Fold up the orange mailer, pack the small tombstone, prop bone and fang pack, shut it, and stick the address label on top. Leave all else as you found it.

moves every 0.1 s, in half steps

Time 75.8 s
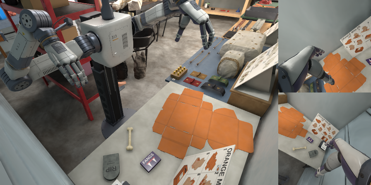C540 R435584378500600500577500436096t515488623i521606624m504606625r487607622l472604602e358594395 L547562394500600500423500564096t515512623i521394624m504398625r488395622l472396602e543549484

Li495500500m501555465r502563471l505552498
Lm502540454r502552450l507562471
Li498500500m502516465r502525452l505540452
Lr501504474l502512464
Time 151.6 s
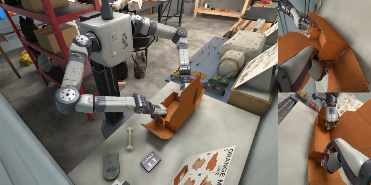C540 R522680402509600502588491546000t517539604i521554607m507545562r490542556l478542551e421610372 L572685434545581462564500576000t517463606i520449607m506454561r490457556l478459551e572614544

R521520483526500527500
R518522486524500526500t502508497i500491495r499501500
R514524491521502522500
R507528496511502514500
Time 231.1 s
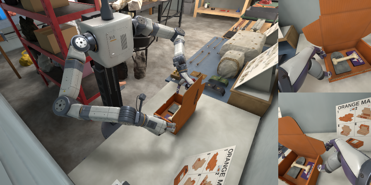C540 R526657378551565557575500434063t515508624i524586625m506585625r490540566l479539559e405634386 L565671444468586461419496559057t517490625i524417626m507418624r490460567l478461560e570618559

R457510560500522502500e436506517 L497528505
R478508562502532502500e456530532 Lt496500500
R498504558502538500500e482550543 Lt495500500
R512502557502540500500i500497500e509568555 Li499501500
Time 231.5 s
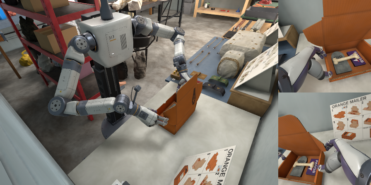C540 R521658389562565545558500419064t515508624i523588625m506586625r490540566l479539559e395639391 L565671444467586461419496559058t518490625i524417626m506417625r490460567l478461560e570617559

R522498557500540500500 Lt494499500
R529496553500540500500i501496500
R538494547500540500500 Lt493499500
R548492543500540500500i501497501 Lt492499499i498501499
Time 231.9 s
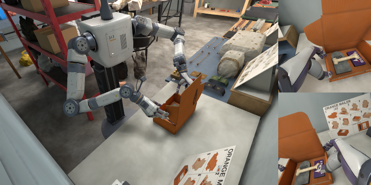C540 R527656398572564526534500406063t515508624i523586625m506585625r490540566l479539559e404654405 L565671444467586461419496559058t518490625i524416625m506417625r490460567l478461560e570617559

R555492538500540500500i501497501
R560494534500542500500 Lt492499500i499502500
R565498527500542500500e608526559 Lt492499500
R570498522500540502500e609504532 Lt491499500
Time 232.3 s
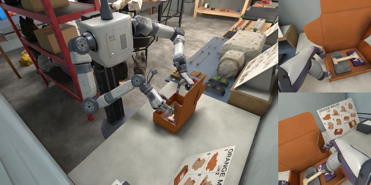C540 R538655404577564504506500400062t515508624i524585626m506585625r490540566l479539559e423663419 L564671444467586461419495559058t517489624i524416625m506417625r490460567l478461560e570617559

R572502512500540502500e606492527
R570504504500538500500e602488536 Lt490499500i499503500
R567506500500534500500i501500499e594486540
R551506498500524502500 Lt490499500
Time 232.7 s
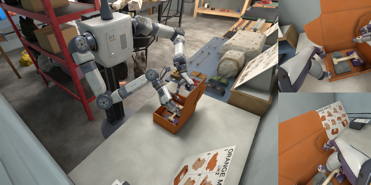C540 R550655404576564485481500402062t515508624i524583625m506585625r490540566l479539559e442661426 L564671444467586461419495559058t517489624i523416625m506417625r490460567l478461560e570617559

R528504496500512502500 Lt489499499i499503500
Ri500501500
R504502497i500502500 Li499504501
R504502499500500500500 Lt488498499
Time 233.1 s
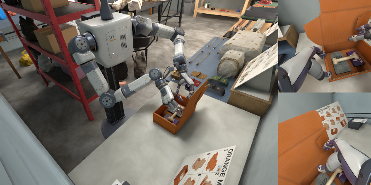C540 R552655404575564483478500403062t515508624i524583625m506585625r490540566l479539559e447660427 L564671444467586461419495559058t516490624i523417625m506417625r490460567l478461560e570617559

hold
Ri500503501 Li500503500
hold
hold
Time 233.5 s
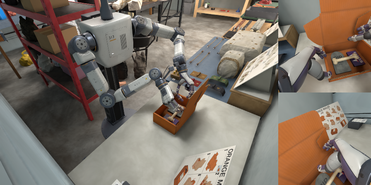C540 R552655404575564483478500403062t515508624i524585626m506585625r490540566l479539559e447660428 L564671444467586461419495558057t516489624i524418626m506417625r490460567l478461560e570617559

Ri500503500 L499526504t488498500
hold
Lt487499499
hold
hold
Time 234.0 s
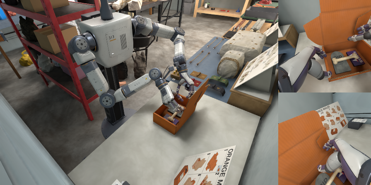C540 R552655404575564483478500403063t515508624i524585626m506585625r490540566l479539559e447660428 L564671444466586461419494559056t516489625i524418626m506417625r490460567l478461560e570617559

R472504502500486502500 Li500501500
R442504508500470500500i501502499 Lt486499499
R431504500500462500500e394508440 Li499500500
R439502490500460500500e397492428
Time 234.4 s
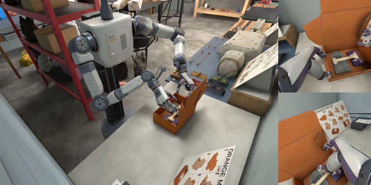C540 R543656405577564495493500400063t515508624i524587625m506585625r490540566l479539559e434662422 L564671444466586461419494559055t516488625i524419626m506417625r490460567l478461560e570617559

R449502480500460502500e401480429 Li499499499
R452502473500460502500e403474436 Lt486501498
R457500468500460500500i499499500e405462436
R457502462500460500500i499498501e406452434 Li500499500
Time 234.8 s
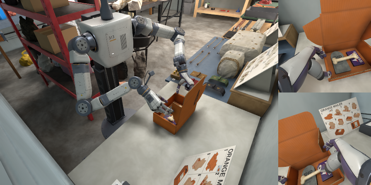C540 R532656402575564515520500402064t515508624i524587625m506585625r490540566l479539559e415657408 L564671444466586462419494559056t515489624i523418625m506417625r490460567l478461560e570617559

R460506453502462500500e411442435 Li501498501
R464510452500462502500t500494500i500505500m500506500
R476510464496466509500i500506500 Lt486501499
R490510482492470518500m500505500
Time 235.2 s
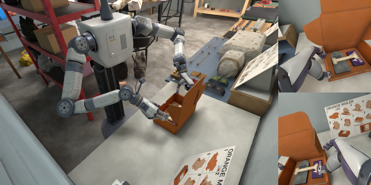C540 R524657394567566533545499410072t515503624i524590625m506590625r490540566l479539559e400645396 L564671444466586461419494559056t515489624i524417625m506417625r490460567l478461560e570617559

R501510496489474525500
R504514501487476525500
R505514505487474525500
R505518505487474525500 L501522504t485504499i499496500m500498500
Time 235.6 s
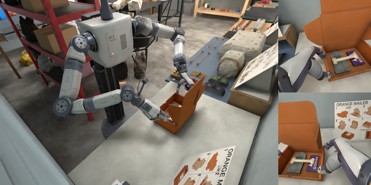C540 R524659395549579537560500420075t515502624i524592626m506592625r490540566l479539559e403638389 L564671444466586462419494559056t515489624i524417626m506417625r490460567l478461560e570617559

R507522505488478523500 L502508502501502496500t485505499i499495500
R509532506492482518500 L509488502501504496500t485506499m500498500
R508542507496490511500 L527462521496506499500
R506550507 L545440542489506504500t498503500i500501500
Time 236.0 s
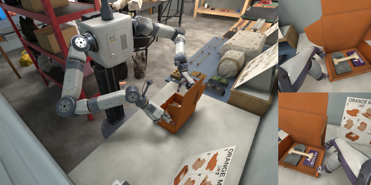C540 R524665395535586537569504428075t515502624i524592626m506592625r490540566l479539559e408636387 L565669444466586463420494560064t504493624i523413626m506415625r490460567l478461560e571615560

R501548504 L563438556480508510500t510499501
R498540500 L569450555473508516500t512498501
R498526498 L567466545473506518500t509498500
L558474533475504516500
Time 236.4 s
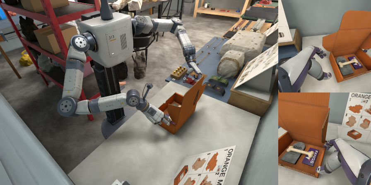C540 R524671396534586538570504428076t518501624i525592626m506592625r490540566l479539559e408638388 L578657455456576452424497565063t513492624i523414626m506415625r490460567l478461560e568603574

R498524500498500502500t496502500 L552480526478504513500
Rt495502500 L560490502482504510500
R498524502i498501500 L569502469488504509500
Rt493502500 L564512436
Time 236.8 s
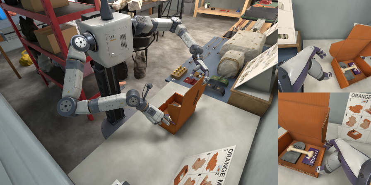C540 R524671396534586538570504429076t519501624i525592626m506592625r490540566l479539559e408638388 L589654456450566444425500567063t515492624i523414626m506415625r490460567l478461560e568604574

L546520419
Rt492503500i498500499 L508518419500500500500
Ri497500499 L468510433
Rt491504500 L443504473
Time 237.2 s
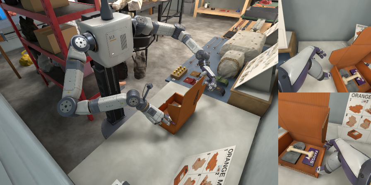C540 R525671396534586538570504429076t518500624i524592625m506592625r490540566l479539559e408638388 L592657442448564444426500567063t515492624i523414626m506415625r490460567l478461560e572611561

Rt491504500i497500500 L438502517
Rt490504500 L450506535500494500500
Rt490505500i498500501 L458506525500488500500
L463506510500482500500i501502500
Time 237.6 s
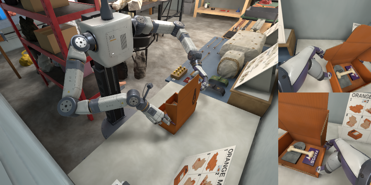C540 R525671396534586538570504429076t517501624i523592625m506592625r490540566l479539559e408638388 L582657445451565441423500564064t515492624i523413625m506414625r490460567l478461560e571607567

Rt490504500 L462504506500480502500
Rt490505500 L457504499500476502500e475550519
Rt489505500 L456504493500472502500i500504500e468574513
Re498502502 L454502485500466500500
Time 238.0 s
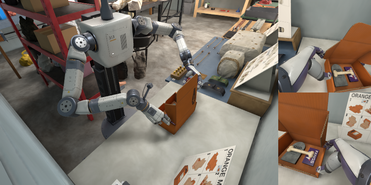C540 R525671396534586538570504429076t516501625i523592625m506592625r490540566l479539559e408638388 L574657446461564434414500551064t515492624i524413625m506414625r490460567l478461560e566615572

L454498475500462500500i500504500
Rt493503500 L454496465500458500500i500504500
Rt498505500i501498500m500497500r500500499l500500499 L456496456500458500500
Rt499510500i501495500m500495500r500500497l500500497 L461494449500458500500
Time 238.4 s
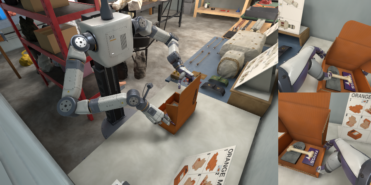C540 R525671396534586538570504428075t517501625i523592625m506591625r490540566l479539559e408637388 L565656440481564426403501525062t515492624i523415625m506414625r490460567l478461560e560633564

Rm500495500l501500497 L467494441500460500500
Rm500498500r500500497 L475496438500460502500
Rt497508500i499496500m500501500r500500497l501501498 L480500433500460502500i501501500e459566374
Rt497506500i499497500m500503500l500500498 L488502431502458502500e459550372
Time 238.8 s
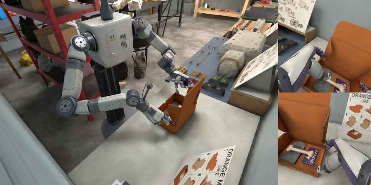C540 R524671396534586538570504429073t519501624i525592625m506587625r490540562l479540556e408637388 L561654429502564423400500498062t515492624i523416625m506414625r490460567l478461560e552649543

Rt497505500i498498500r500501498l500501498 L493504428502458500500
Rt496504501m500502500 L500508431502462500500i501500500
Rt496503501r499500501l500500501 L507510435502466500500
Rm500501500r499500502l500499502 L511510453502476502500
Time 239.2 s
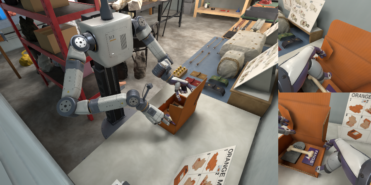C540 R524671396534586538570504429075t519501625i525592625m506590625r490541560l479540554e408637388 L561655417522564426404500471062t515492624i524416625m506414625r490460567l478461560e544654520

Ri499499501m500501500r500500503l500499503 L507508474502488502500i501499500
hold
Rt496502500m500501500r500500502 L502504498500500500500
Rt496503500 Li501499501
